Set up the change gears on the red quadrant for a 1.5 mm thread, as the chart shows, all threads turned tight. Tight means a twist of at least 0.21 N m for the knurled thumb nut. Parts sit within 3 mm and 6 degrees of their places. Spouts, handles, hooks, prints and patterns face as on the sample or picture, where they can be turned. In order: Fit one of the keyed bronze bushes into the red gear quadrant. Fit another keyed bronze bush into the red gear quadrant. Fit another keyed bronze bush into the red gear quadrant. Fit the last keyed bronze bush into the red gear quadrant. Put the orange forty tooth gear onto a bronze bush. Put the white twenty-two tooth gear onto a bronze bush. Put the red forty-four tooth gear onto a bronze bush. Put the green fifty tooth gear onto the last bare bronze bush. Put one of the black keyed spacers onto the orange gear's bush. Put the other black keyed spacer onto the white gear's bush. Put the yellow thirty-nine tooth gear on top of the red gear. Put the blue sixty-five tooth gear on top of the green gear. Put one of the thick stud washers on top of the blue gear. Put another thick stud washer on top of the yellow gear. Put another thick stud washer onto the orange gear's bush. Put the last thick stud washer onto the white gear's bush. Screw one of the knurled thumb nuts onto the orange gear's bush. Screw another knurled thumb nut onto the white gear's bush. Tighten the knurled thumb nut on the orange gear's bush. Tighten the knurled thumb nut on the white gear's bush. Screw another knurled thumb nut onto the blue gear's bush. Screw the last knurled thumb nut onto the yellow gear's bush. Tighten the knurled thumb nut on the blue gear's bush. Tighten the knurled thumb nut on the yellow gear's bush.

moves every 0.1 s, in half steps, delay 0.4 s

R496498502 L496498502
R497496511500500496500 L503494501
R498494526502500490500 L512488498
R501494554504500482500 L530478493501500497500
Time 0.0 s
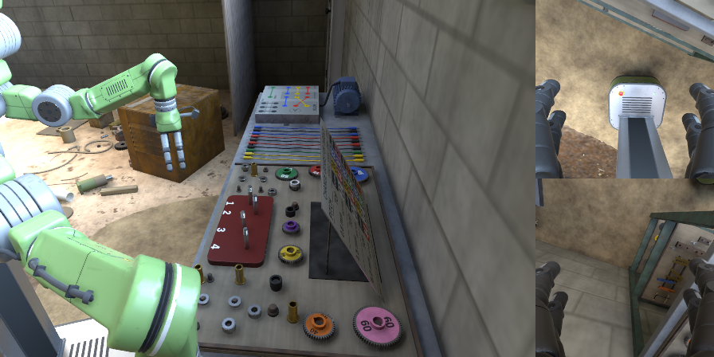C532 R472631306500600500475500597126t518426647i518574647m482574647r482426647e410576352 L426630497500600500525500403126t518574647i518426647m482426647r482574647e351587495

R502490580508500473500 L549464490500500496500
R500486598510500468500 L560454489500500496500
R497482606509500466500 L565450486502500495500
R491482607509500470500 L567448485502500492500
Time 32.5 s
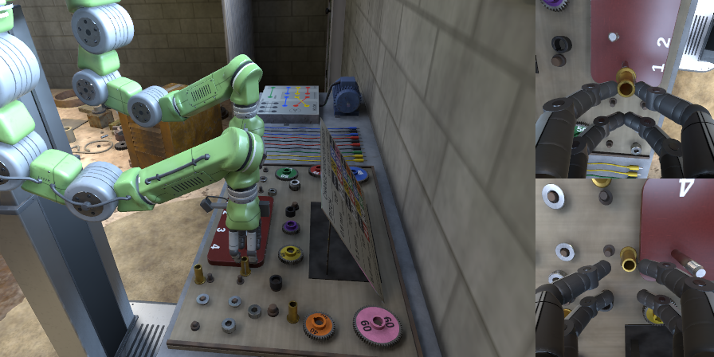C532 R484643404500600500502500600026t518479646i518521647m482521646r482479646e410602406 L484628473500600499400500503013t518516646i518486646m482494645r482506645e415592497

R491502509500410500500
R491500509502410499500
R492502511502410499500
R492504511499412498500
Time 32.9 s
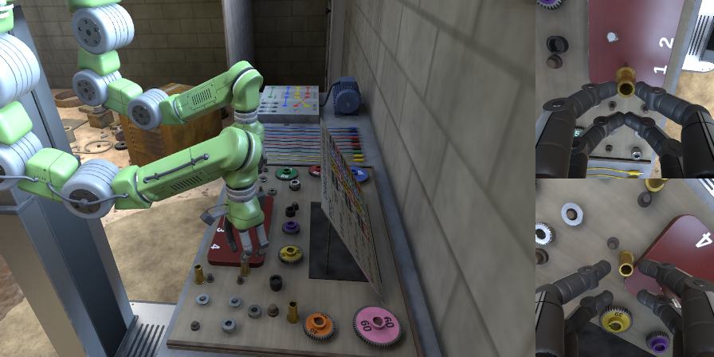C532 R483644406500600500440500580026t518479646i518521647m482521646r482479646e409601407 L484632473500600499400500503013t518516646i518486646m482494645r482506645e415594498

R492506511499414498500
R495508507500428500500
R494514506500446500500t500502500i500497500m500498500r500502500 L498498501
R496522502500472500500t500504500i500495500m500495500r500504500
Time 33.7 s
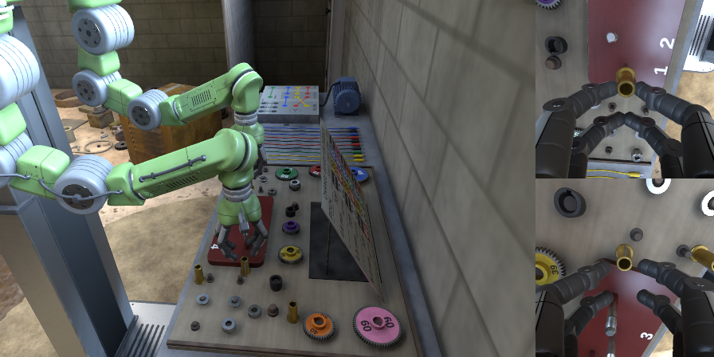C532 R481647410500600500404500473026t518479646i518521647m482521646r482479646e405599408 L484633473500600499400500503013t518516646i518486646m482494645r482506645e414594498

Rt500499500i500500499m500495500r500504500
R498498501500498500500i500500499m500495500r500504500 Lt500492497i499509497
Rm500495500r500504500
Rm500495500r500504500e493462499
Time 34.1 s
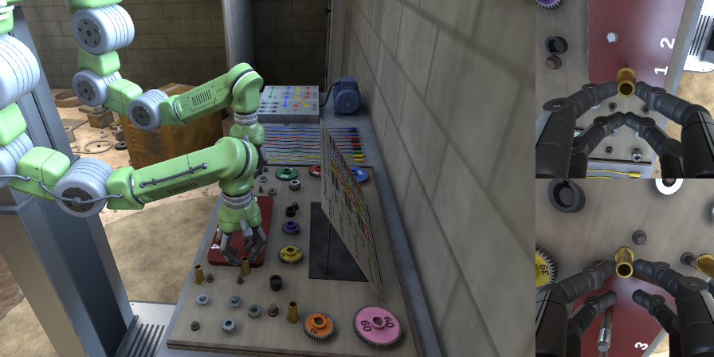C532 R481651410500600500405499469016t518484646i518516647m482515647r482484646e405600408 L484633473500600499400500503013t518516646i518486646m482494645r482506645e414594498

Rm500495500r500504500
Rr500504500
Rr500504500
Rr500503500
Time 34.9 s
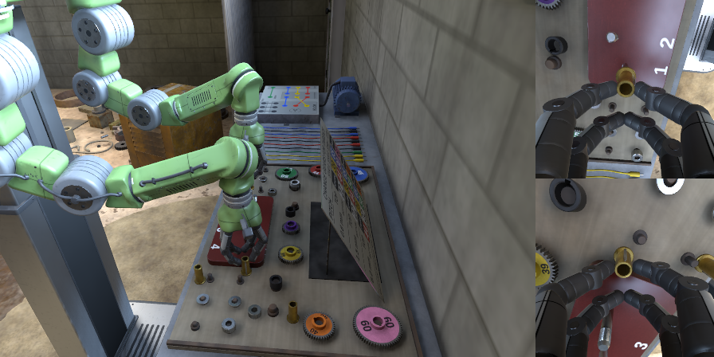C532 R481651410500600500405500469017t518483646i518516647m482506647r482492647e405599408 L484633473500600499400500503013t518515646i518486647m482494645r482506645e414594498

R498466501
R498478501r500521489
hold
Ri500480491
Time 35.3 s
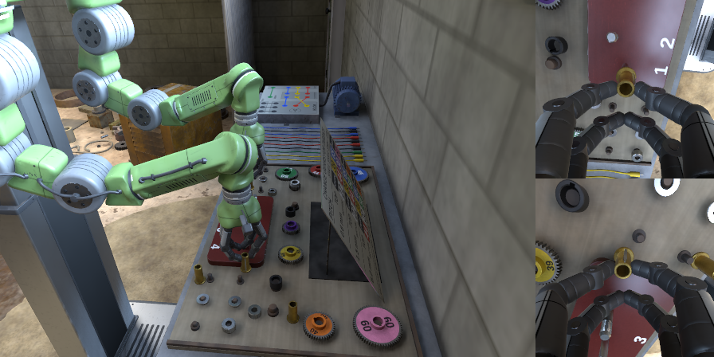C532 R481647410500600500405500469012t518485646i518513645m482504646r482494646e405598408 L484633473500600499400500503013t518515646i518486646m482494645r482506645e414594498

hold
hold
hold
Re493470499
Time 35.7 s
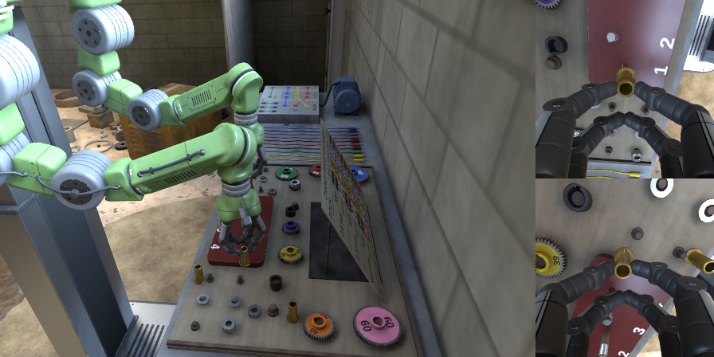C532 R481643410500600500405500469012t518485646i518513645m482504646r482494646e405596408 L484633473500600499400500503013t518515646i518486646m482494645r482506645e414594498

R496496500
Re493482499
hold
hold
hold
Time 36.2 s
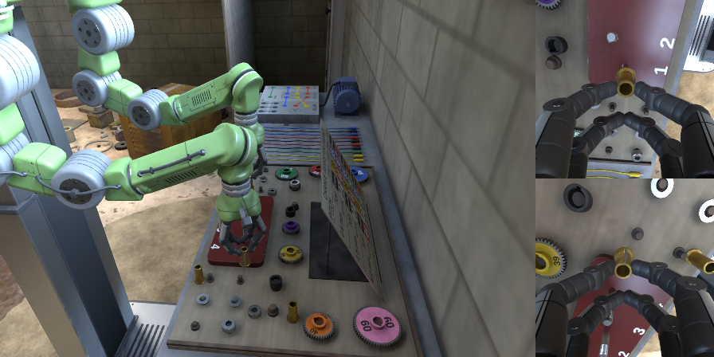C532 R481644410499600500405499469012t518485646i518513645m482504646r482494646e405594408 L484633473500600499400500503013t518515646i518486646m482494645r482506645e414594498

L498512501
L498528501i499510496e496512500
L498542501i499510496e490516503
R496498502500502500500e498494501 L497550499i499510496
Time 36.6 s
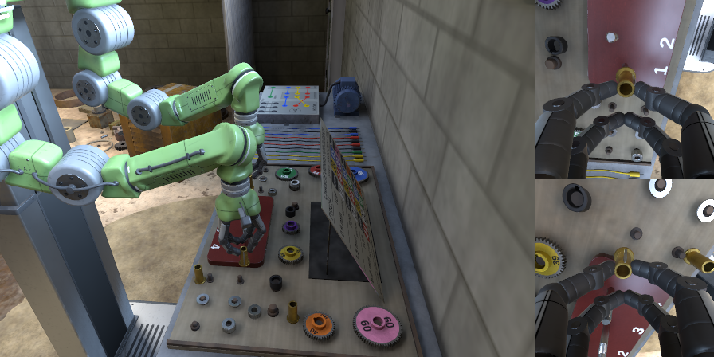C532 R480643410500600500405500469012t518485646i518513645m482504646r482494646e404593408 L484633473500600499400500503013t518515646i518486646m482494645r482506645e414594498

R489492506499514498500e492500502 L496548500i499510496e498516501
R480482513499530498500 L498534501t500495498i499507497m500506497r500494497
R470472525502554499500 L498518501t500498499i500502499m500502499r500498499
R466466534503576501500 L498508501t500501500i500499500m500499500r500501500
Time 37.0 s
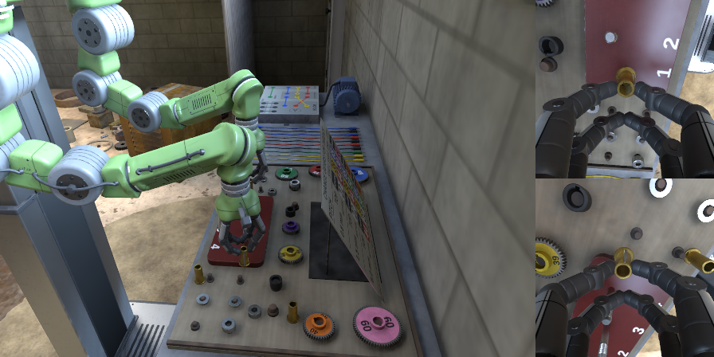C532 R481643410500600500405500469012t518485646i518513645m482504646r482494646e405593408 L484638473500600499400500503013t518515646i518486646m482494645r482506645e414596498

R472468537501588502500 Lt500501500i500499500m500499500r500501500
R480470540498592501500 Lt500502500i500498500m500498500r500502500
R489474540500592500500 L498498501t500502500i500498500m500498500r500502500
R497476540501592502500 L498496501t500505500i500495500m500493500r500507500
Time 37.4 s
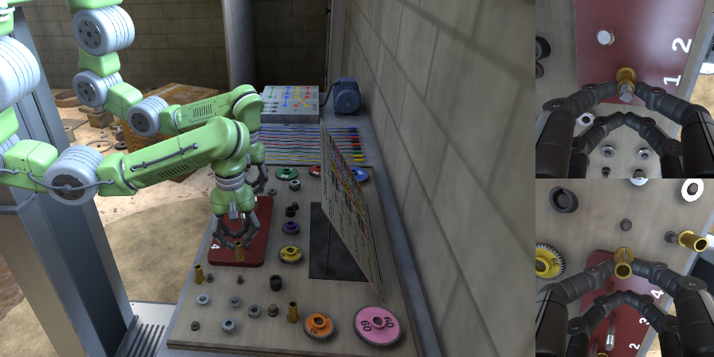C532 R477640412501600500400501491012t518485646i518513645m482504646r482494646e401593408 L484646473499600499400499503014t518516646i518486646m482494646r482506646e413599498

R503480539501594502500e514498506 L497480499t500505500m500488500r500512500e504502498
R507482539500594500500e520492512 L498464501t500501500i500499500m500491501r500509501
R509484538500592500500e522492511 L501454502t500504500i500495500m500489501r500511501
R513486538503592501500e523488513 L506456508502498499500t500508500i500491500m500489501r500511501e506482499
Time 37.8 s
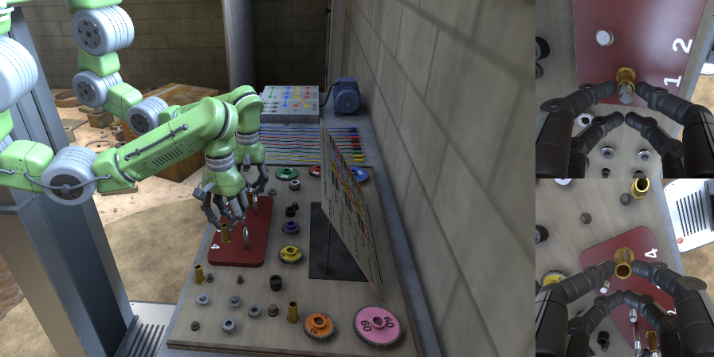C532 R473634421501600500416501554012t518485646i518513645m482504646r482494646e399594410 L484647473500600499400500503018t518518646i518484646m482492646r482508646e412600498

R515490537503592501500e524486512 L530474527502494499500t500507500e529486498
R519490535500592500500e525490514 L556494545501490502500m500494500r500506500
R521488536500592500500e526488515 L572510559498488501500i500498500
R522490538502592499500e526484515 L579518567500486500500
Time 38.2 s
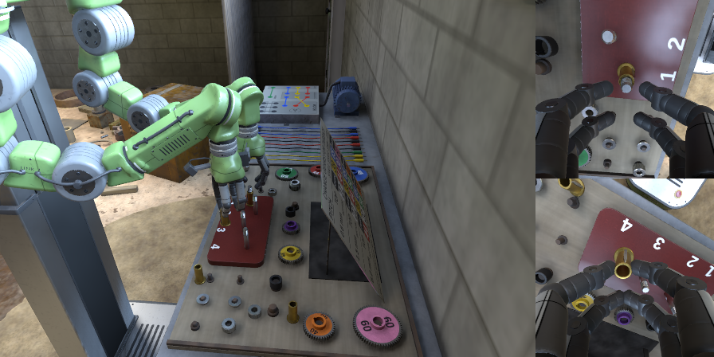C532 R474630429500600499470501595012t518485646i518513645m482504646r482494646e404593412 L484640473500600499400500503026t518522646i518480647m482481646r482519646e413597498

R523488540502592499500e527482517 L580518569502484499500
R523488542500594500500e529482521 L575518564501484497500e538500507
R524490546500592500500e532478522 L558514549501490497500
R525494548501586497500e534484525 L539508531499494498500e525490505
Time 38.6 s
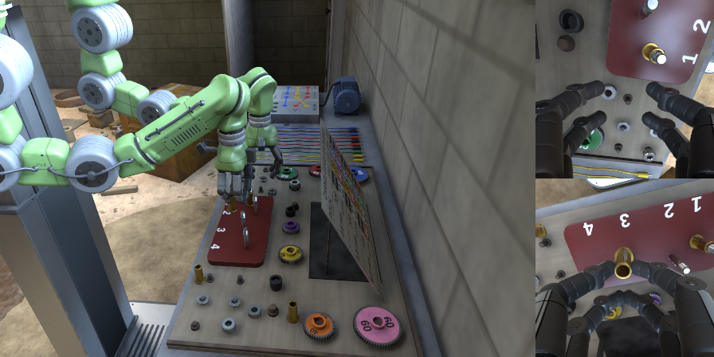C532 R478628437500600500537500593012t518485646i518513645m482504646r482494646e409590416 L494638482499600499400499497041t518529646i518472647m482472647r482528647e422595499

R521502539501566497500e518494513 L517502516e519500506
R514508526502544499500 L502500504
R507512512502524499500 L497496499502500499500
R499514503
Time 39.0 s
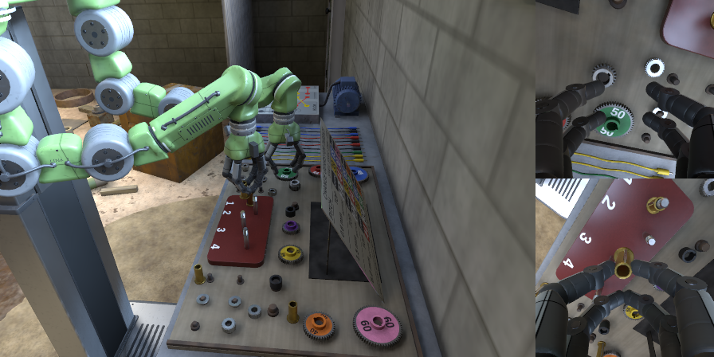C532 R484626446499600500588501548012t518485646i518513645m482504646r482494646e415586420 L510642495499600500401499487041t518529646i518472647m482472647r482528647e435594502

R496514497
R496514497
R499516498
R497518499
